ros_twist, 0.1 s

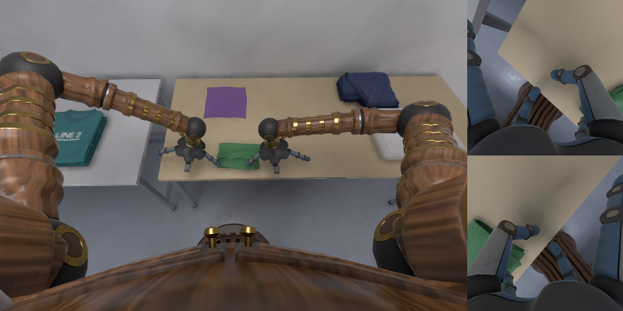R 491 -226 873, -3 -29 -96, -100 9 1, 36, tips 0 -29 178, 143 0 161, 0 27 178, -143 0 161. L 517 206 874, 2 29 -96, 100 -8 -1, 38, tips 0 29 178, 145 0 158, 0 -29 178, -145 0 158. Base. Camera 102 -3 1704, 47 -1 -89, -3 -100 0

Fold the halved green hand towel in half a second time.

right_twist: {linear: {x: 0.000, y: 0.000, z: 0.000}, angular: {x: 0.00, y: 0.00, z: 0.00}}
right_gripper: {position: 0.040}
right_thumb: {thumb_x: 0.000, thumb_y: 0.000, thumb_z: 0.000}
right_index: {index_x: 0.000, index_y: 0.000, index_z: 0.000}
right_middle: {middle_x: 0.000, middle_y: 0.000, middle_z: 0.000}
right_ring: {ring_x: 0.000, ring_y: 0.000, ring_z: 0.000}
left_twist: {linear: {x: 0.000, y: 0.000, z: 0.000}, angular: {x: 0.00, y: 0.00, z: 0.00}}
left_gripper: {position: 0.040}
left_thumb: {thumb_x: 0.000, thumb_y: 0.000, thumb_z: 0.000}
left_index: {index_x: 0.000, index_y: 0.000, index_z: 0.000}
left_middle: {middle_x: 0.000, middle_y: 0.000, middle_z: 0.000}
left_ring: {ring_x: 0.000, ring_y: 0.000, ring_z: 0.000}
cmd_vel: {linear: {x: 0.000, y: 0.000}, angular: {z: 0.00}}
